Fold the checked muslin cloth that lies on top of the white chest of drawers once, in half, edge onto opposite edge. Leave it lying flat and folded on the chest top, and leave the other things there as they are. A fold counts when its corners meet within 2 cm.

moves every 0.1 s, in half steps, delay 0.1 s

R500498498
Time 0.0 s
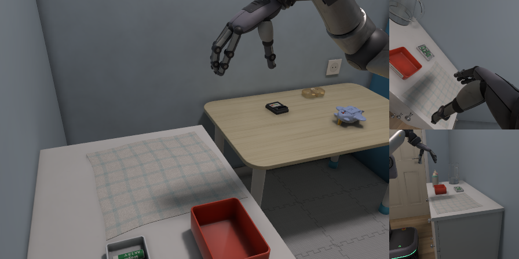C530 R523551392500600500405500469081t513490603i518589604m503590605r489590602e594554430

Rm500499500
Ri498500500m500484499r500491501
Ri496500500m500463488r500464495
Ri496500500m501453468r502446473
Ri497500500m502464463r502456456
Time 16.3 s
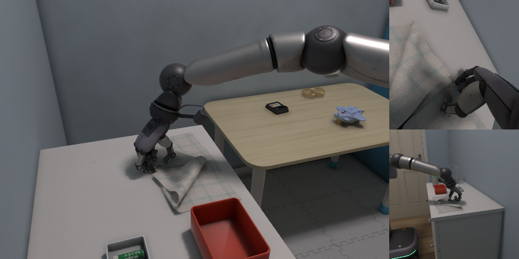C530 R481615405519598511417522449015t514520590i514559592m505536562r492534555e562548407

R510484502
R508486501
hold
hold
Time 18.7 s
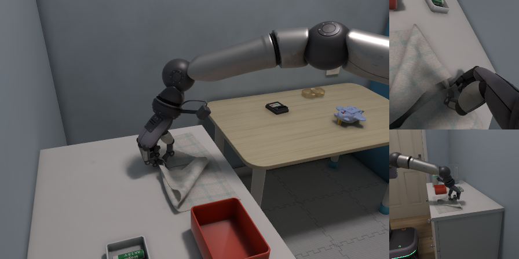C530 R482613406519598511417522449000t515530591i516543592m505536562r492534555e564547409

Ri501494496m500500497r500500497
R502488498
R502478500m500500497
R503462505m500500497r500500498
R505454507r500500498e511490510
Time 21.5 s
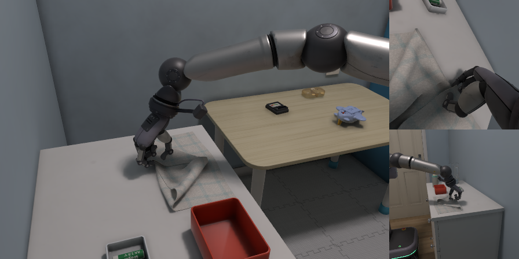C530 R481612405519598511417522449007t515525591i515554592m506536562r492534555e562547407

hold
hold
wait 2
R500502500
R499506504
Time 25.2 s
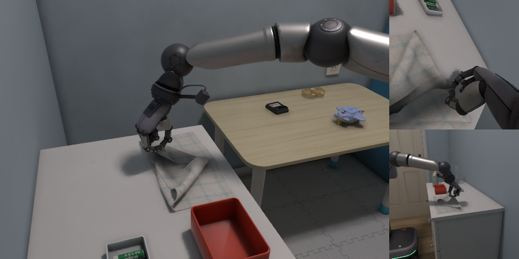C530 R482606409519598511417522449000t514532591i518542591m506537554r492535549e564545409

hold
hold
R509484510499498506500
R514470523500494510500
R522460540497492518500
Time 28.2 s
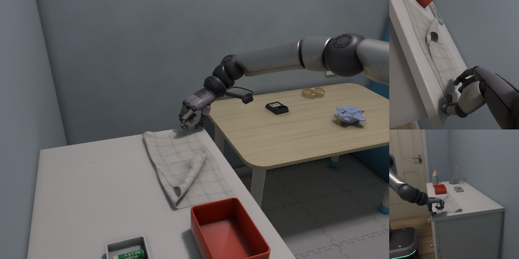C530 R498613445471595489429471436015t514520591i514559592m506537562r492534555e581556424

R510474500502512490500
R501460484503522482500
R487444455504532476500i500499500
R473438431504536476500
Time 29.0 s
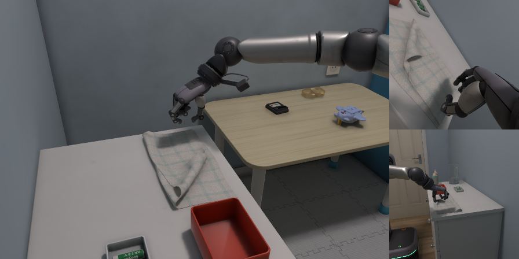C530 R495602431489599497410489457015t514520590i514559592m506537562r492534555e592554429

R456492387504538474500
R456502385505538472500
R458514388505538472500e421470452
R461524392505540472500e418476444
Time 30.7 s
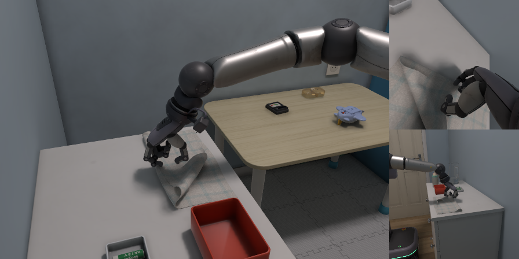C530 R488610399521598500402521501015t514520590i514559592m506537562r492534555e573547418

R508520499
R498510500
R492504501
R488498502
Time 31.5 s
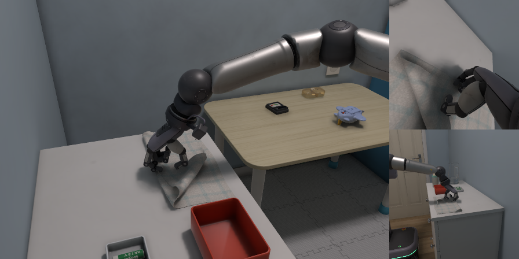C530 R487614400522598500402522501015t514520590i514558592m506537562r492534555e572548417

R490486500
R488478500
R480472497
R472474497
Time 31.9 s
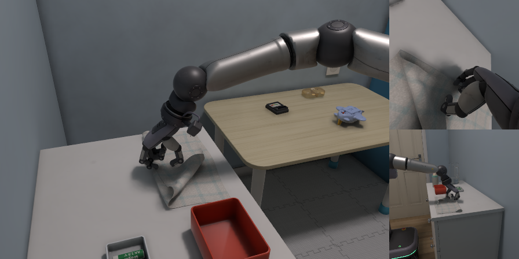C530 R484612401522598500402522501015t514520590i514558592m506537562r492534555e570548415

R468482497
R476490498
hold
hold
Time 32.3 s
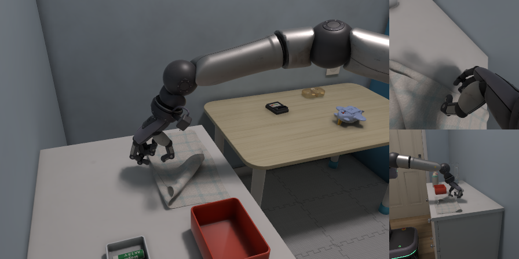C530 R480609401522598500402522501015t514520590i514558592m506537562r492534555e566547412

hold
hold
R506510499
R510520500
R512528500
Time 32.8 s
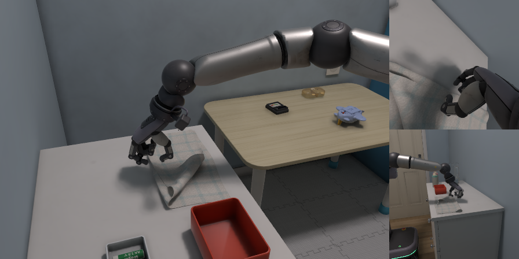C530 R479609401521598500402522501015t514520590i514558592m506537562r492534555e566547411

R510526500
R511518498
R511510498
R512502498
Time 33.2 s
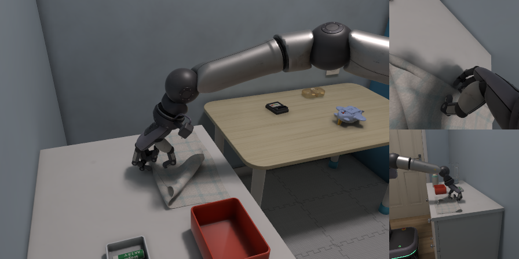C530 R481614401522598500402522501015t514520590i514558592m506537562r492534555e566548412

R514498498
R514494498
R512492500
R511488498
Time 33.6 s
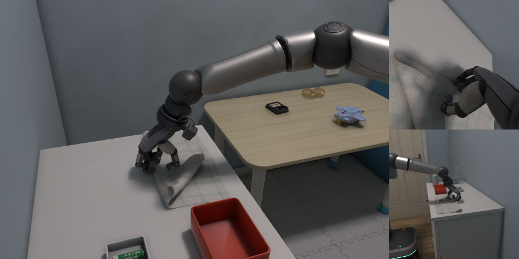C530 R483614401521598500402522501015t514520590i514558592m506537562r492534555e568548413

R511488498
R512486498
R512486500
R508488499500500498500
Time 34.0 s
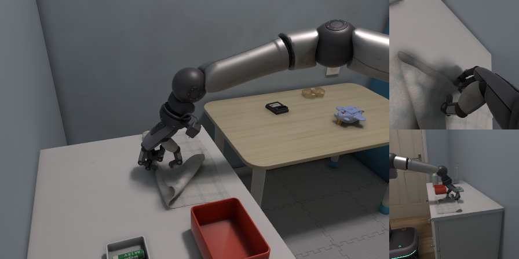C530 R484613401521598500402521501015t514520590i514559592m506537562r492534555e570547415

hold
hold
hold
hold
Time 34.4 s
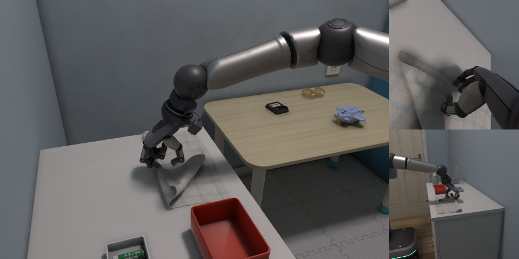C530 R485612401522597500403522501015t514520590i514558592m506537562r492534555e570547415

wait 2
R506494499
R508492499
R510492500
R506494499
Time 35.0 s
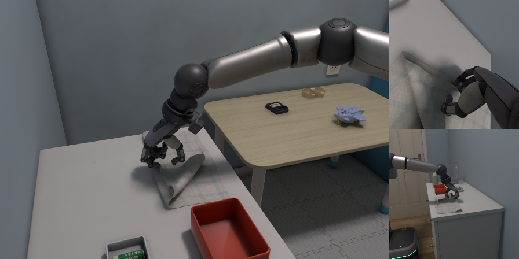C530 R486611401522597500403522501015t514520590i514558592m506537562r492534555e571547416

hold
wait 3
R504502501
R506506501t500504501i500496500
Rt500505500i500495500
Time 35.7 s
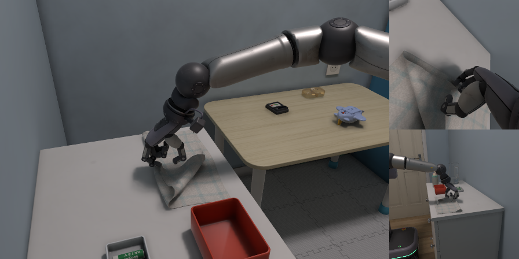C530 R486611401522597500403522501015t514520590i514558592m506537562r492534555e571547416

Ri500495500
R502500498i501495500
Rt500502500i500495500
Ri500495500
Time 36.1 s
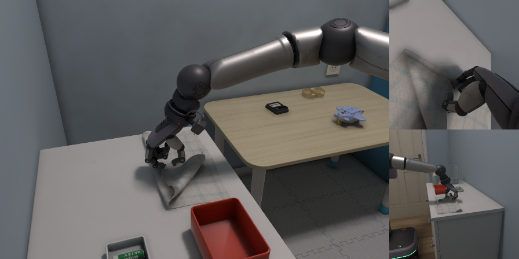C530 R487612401522597500403522501007t514525590i515552592m506537562r492534555e572547417

Rt500502500i500495500
Rt500503500i501495500
Rt500503500i501495499
Rt500504500i501495499
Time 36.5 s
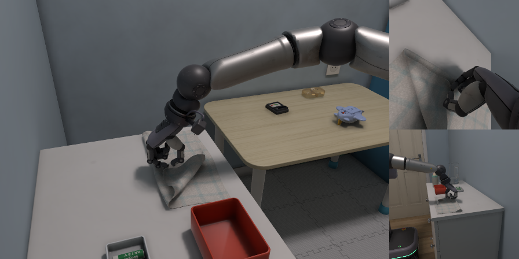C530 R487612401522597500403522501002t514527590i516546592m506537562r492534555e572547417

Rt500504500i500495499
Rt500504500i500496499
Rt500504500i500496499
Rt500504500
R502496498t500505500
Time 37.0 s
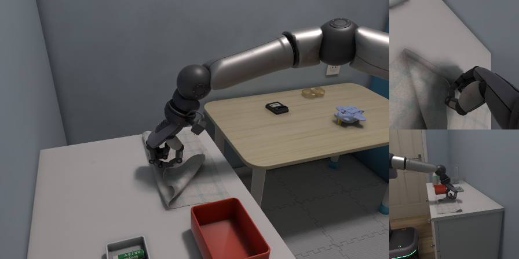C530 R487612401522597500403522501000t514532591i516541592m506537562r492534555e572547417

R503490496t500505499
R505482495t501506499
R509472493t501506498i501497498
R513464492t501507498
R511470494t501507498
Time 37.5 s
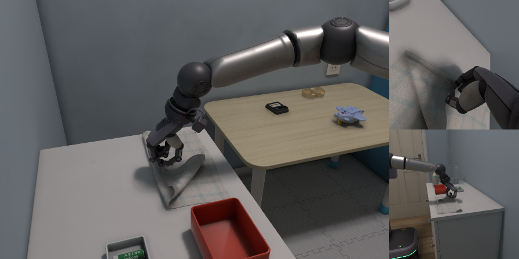C530 R487610400522597500403522501000t514534592i516542592m506537562r492534555e572547417

Rt501504497
Rt502506496i501494496m500500497r500500498
Rt501502498i500498498m500500498
Rt501504498i499497498
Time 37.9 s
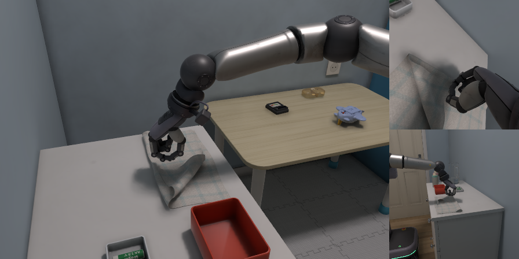C530 R489606400522597500403522501000t514535592i517543592m506537561r492534555e574546418

Rm500500499
Rt501504498i500497498r500501499
Rt501503498i501498498
hold
R501498496
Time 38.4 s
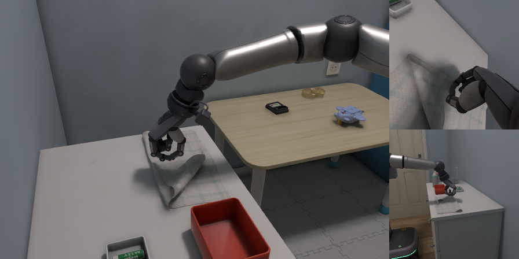C530 R489606400522597500403522501000t514535591i517543592m506537559r492535552e574546418

Rt501503498m500500499r500500499
hold
Rm500500499
Rm500500499
Rt500502498r500500499
R494498499t500500498i500500499
R480494499500500502500t500493500i500507500m500500502r500500502
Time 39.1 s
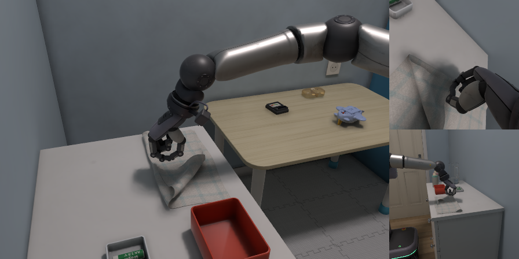C530 R489606400522597500403522501000t514535591i517543592m506537558r492535551e573546418

R466498498t500486501i499515501m500500504r500499504e473506477
R457506503t500485501i498516501m499500504r500499504e463506467
R461516504t500489500i498510500
R469522505t500495499
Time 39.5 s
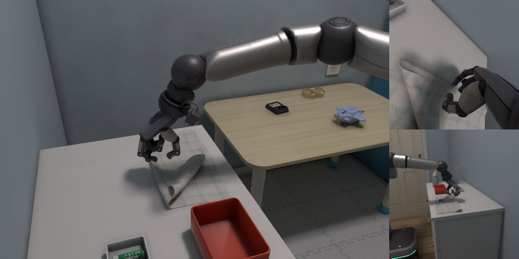C530 R483607400522598500402522501013t514522591i515558592m505537561r492534555e570546415

R481520505m500500501
hold
hold
Rt500501501i499499500
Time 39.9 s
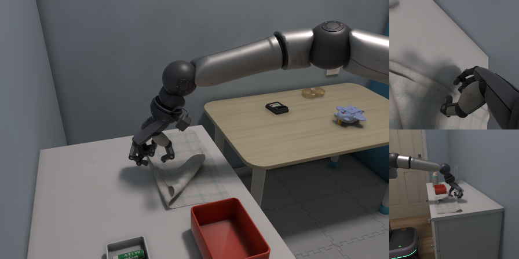C530 R480610401522598499402522501017t514519590i515560592m505537562r492534555e566547411

hold
Rt500501500
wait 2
R506510501
R512520502
R516522503
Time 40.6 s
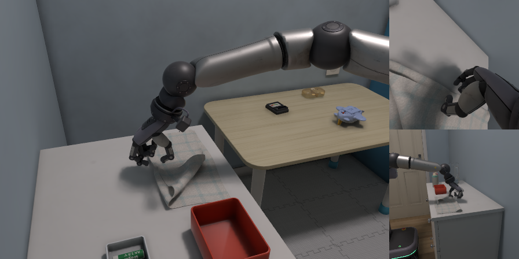C530 R480611401522598500402522501016t514520590i514559592m505537562r492534555e566547411

R516516501
R516506499
R518502499
R522500502
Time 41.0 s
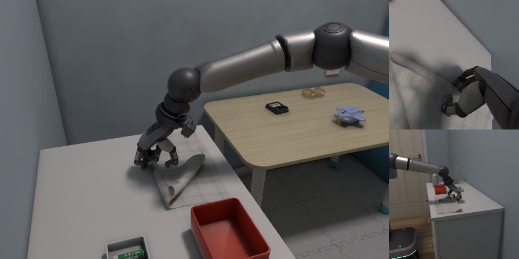C530 R482613401522598500402522501016t514520590i514559592m505537562r492534555e567548413

R524498500
R522496500
R520496499
R514496498
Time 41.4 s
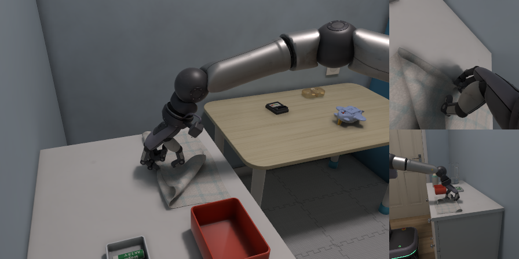C530 R486613401522598500402522501016t514520590i514559592m505537562r492534555e570548416

hold
hold
R502498498
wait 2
R506498499502498500500
R508498499
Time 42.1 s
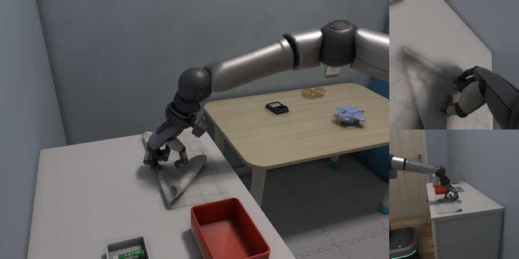C530 R487613401522598500402522501016t514520590i514559592m505537562r492534555e572548417

R506496501
R500494500
R488492498500500498500
R476492496
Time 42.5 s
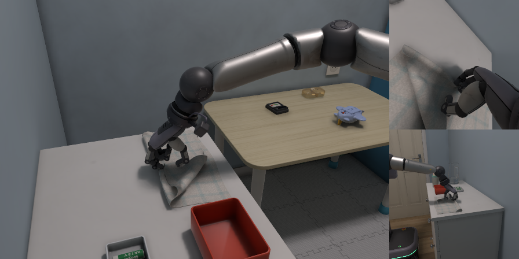C530 R488613402522598501402522501016t514520590i514559592m505537562r492534555e573548418

R472492495
R474494496
hold
R496500499
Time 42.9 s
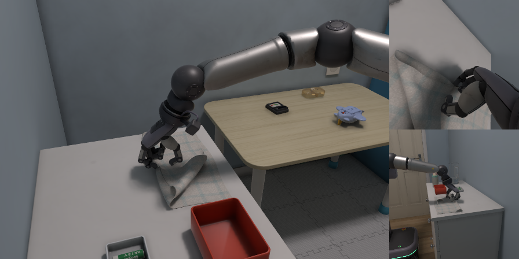C530 R484612401523597501403523500016t514520590i514559592m505537562r492534555e569547414

R508500499
R516502501
R520500499
R522500500
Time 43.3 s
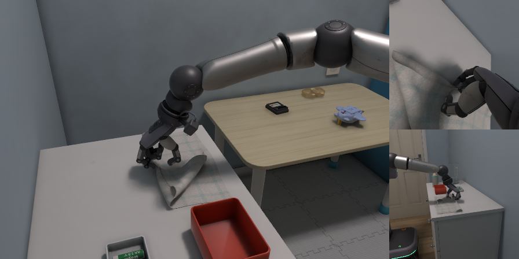C530 R484612401522597501403522500016t514520590i514559592m505537562r492534555e569547414

R522500500
R520502499
hold
R509500497
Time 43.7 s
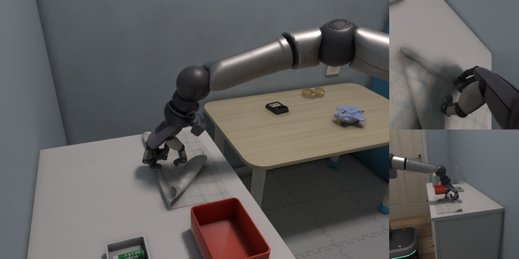C530 R487613402522597501403522501016t514520590i514559592m505537562r492534555e572547417

hold
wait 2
R502496498
R505496497t501503500i501496500
Rt501504500i501495500
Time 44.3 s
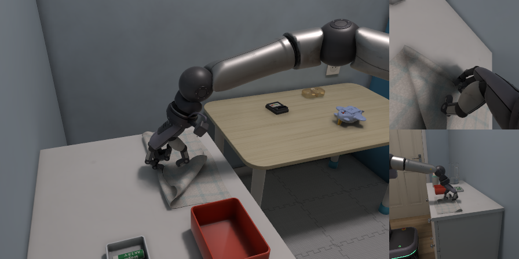C530 R488613401522597501403522501016t514520590i514559592m505537562r492534555e572548417

Ri501495500
Rt500503500i500495500
Rt500502500i500495500
Rt500502500i500495500
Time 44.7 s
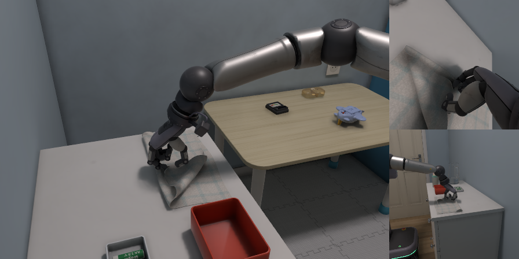C530 R488613401522597501403522501008t515524590i515553592m505537562r492534555e573548418

Rt500502500i501495500
Rt500503500i501495500
Rt500503500i501495500
Rt500503500i501495499
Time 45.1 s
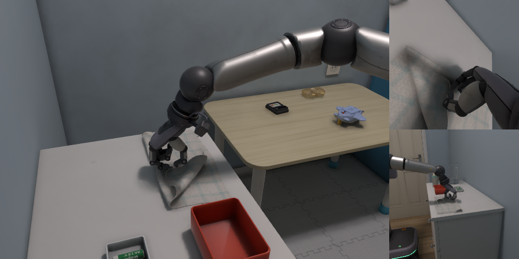C530 R488613401522597501403522501003t515527591i516547592m505537562r492534555e573548418

Rt500504500i500495499
Rt500504500i500495499
Rt500504500i500496499
Rt500504500i501497499
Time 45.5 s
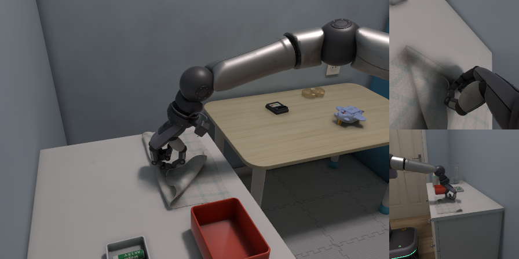C530 R488613401522597501403522501000t515531591i516541592m505537562r492534555e573548418

R502496498t500505500
R503490496t500505500
R505482495t500506499
R509470493t500506499
R511462492t501507498
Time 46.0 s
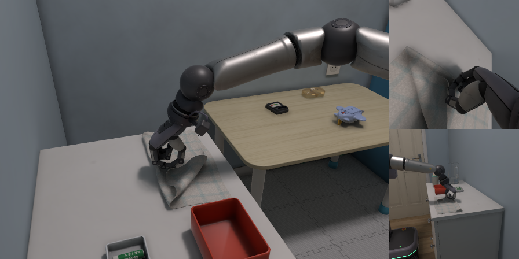C530 R488612401522597501403522501000t514533592i517542592m505537563r492534555e573547418

R511466492t501503498i500498498
Rt501505497i500495497m500500499
Rt501506496i500494496m500500497r500500498
Rt501505497i500496497
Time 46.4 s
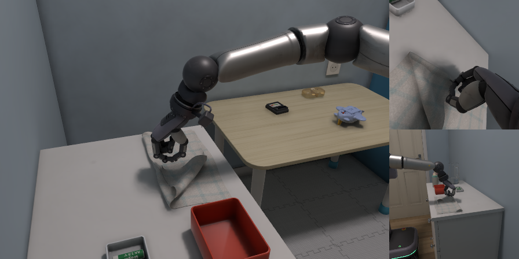C530 R490607400522597501403522501000t514535592i517543592m505537562r492534555e575546419

Rm500500497r500500497
Rt501503498i501497498m500500498
Ri501498498r500501499
Rt501503498
hold
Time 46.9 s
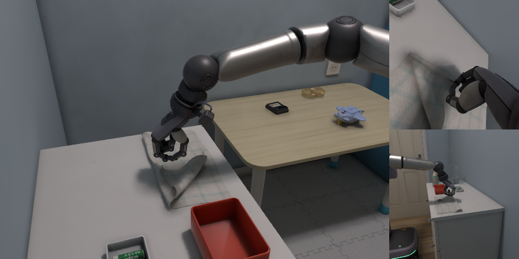C530 R490607400522597501403522501000t514535591i517543592m505537558r492534552e575546419

R494498501499502504500t501502498i500498499
R477498504500504512500t500496500i499504500m500500501r500500501
R462500508501508518500t500488500i498513500m500500503r500499503
R458504507500508522500t500484500i498516500m500499503r500499503
R463504506500508522500m500500503
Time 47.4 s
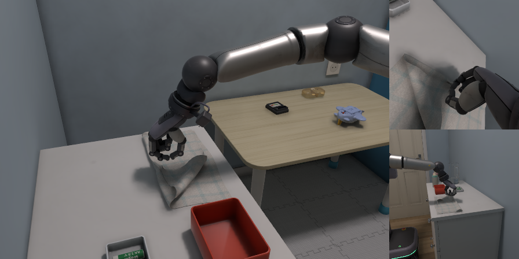C530 R487607401518598500402518502000t514531591i516548592m505537559r492534553e574546419

R475502502t500493500
Rt500498500
hold
Ri500499500
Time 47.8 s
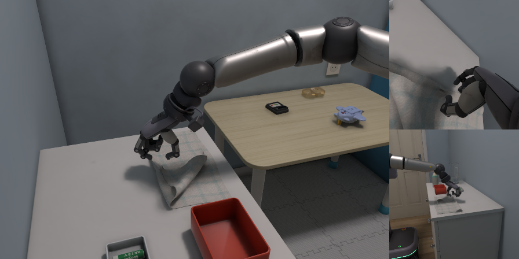C530 R482608402508600500401508506017t514519591i514560592m505537562r492534555e573547418

Rt500501500
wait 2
R509510497499502506500t500505500i500495500
R515520496498502510500
R517528495i500495500
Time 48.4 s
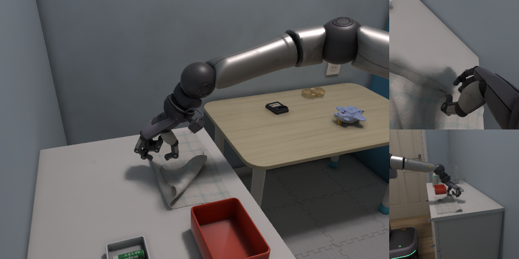C530 R482608401507600499400507506013t514522591i514557592m505537562r492534555e573547418

R515528496
R509524497502500502500t500501500i500498500
R504520499t500499500
R504516499t501500499i501496499m500500499r500500499
